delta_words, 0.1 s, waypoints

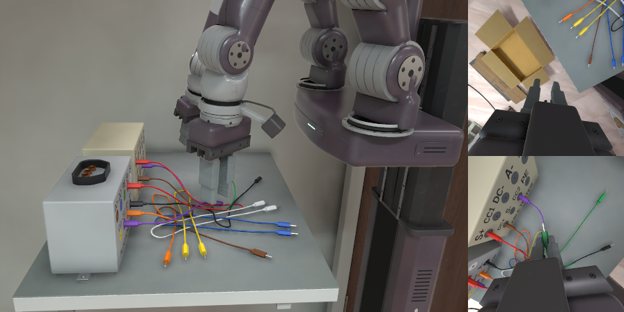R -118 363 1121, -23 95 23, 69 -1 72, 12. L -18 289 621, -4 100 3, 65 0 76, 25. Base. Camera 524, 1 34 94, 100 -4 0

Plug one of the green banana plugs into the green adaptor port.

R up 3 near 30 ccw 8 close 12 L right 0 ccw 1 B500500500
